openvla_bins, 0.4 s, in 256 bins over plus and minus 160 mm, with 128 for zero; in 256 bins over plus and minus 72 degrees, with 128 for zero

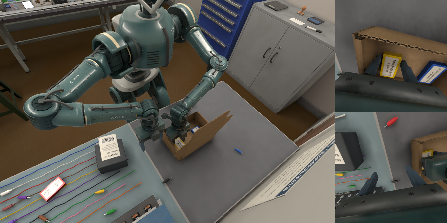R -69 138 763, -2 69 72, 82 -40 41, 76. L 51 153 886, 2 71 70, 81 -42 40, 54. Base. Camera 813, 9 -60 -79

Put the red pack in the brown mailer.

76 143 112 125 142 146 140 138 92 95 128 128 128 126 128 128 128
